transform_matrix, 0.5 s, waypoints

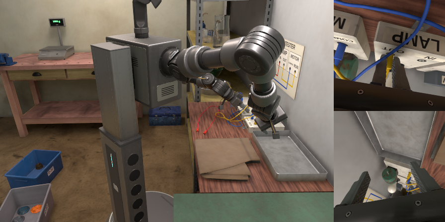R 341 -527 155, 73 12 -67, -61 55 -57, 77. L 591 -226 59, 58 -50 -64, 65 76 0, 11. Base. Camera -604 -981 672, 57 71 -41, 77 -63 -3
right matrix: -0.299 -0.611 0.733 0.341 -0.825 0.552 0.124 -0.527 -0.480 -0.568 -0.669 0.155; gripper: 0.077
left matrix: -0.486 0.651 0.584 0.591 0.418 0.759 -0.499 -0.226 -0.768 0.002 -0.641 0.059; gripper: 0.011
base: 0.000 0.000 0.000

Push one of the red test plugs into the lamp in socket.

right matrix: -0.299 -0.611 0.733 0.341 -0.825 0.551 0.124 -0.527 -0.480 -0.568 -0.669 0.155
left matrix: -0.488 0.650 0.582 0.584 0.421 0.760 -0.496 -0.220 -0.765 0.003 -0.644 0.061; gripper: 0.022
